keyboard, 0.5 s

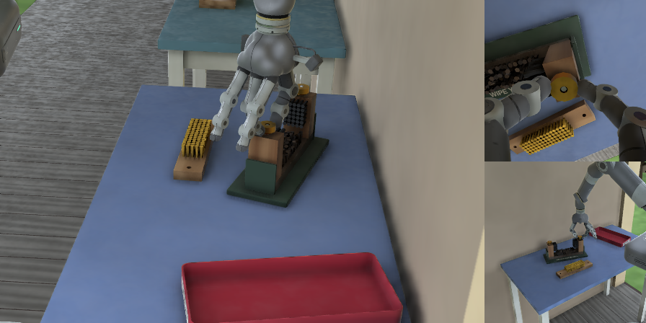R 69 579 1286, 0 100 0, -64 0 -77, 26, tips 0 -27 176, 30 108 169, 0 22 178, -30 108 169. Camera 729, 2 46 89, 100 -4 0

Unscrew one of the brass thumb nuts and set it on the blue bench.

> d1 r1 q57 x15 index 0 -9 4 ring 0 -9 4
